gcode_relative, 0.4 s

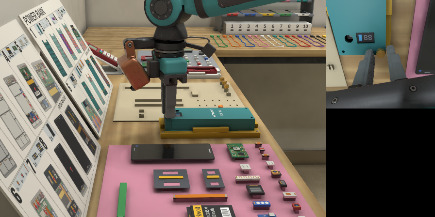R 782 -152 880, 0 0 -100, -43 90 0, 21. Camera 606 818 1208, 18 -93 -31, -98 -19 1

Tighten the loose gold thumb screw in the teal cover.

G91 G1 X-0.1 Y-0.2 Z0.5 A0.0 B-0.1 C46.1 S21.3
